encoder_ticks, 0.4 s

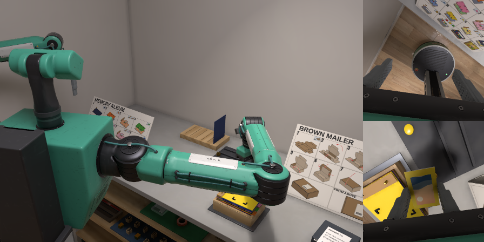R joints 110 95 -112 106 -93 88 -36, 426 -599 122, 1 0 -100, 73 -68 1, 49. L joints 134 48 -104 114 -56 97 -116, 453 211 394, 0 0 -100, 0 -100 0, 110. Torso joints 597. Base. Camera -703 -574 893, 87 20 -44, 22 -98 0
3299,3134,773,3257,994,3046,1643,49,3575,2595,865,3342,1414,3146,729,110,597,0,0,2048

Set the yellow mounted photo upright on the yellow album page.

3322,3242,806,3355,977,3118,1228,41,3576,2594,866,3339,1415,3148,728,110,595,0,0,2048
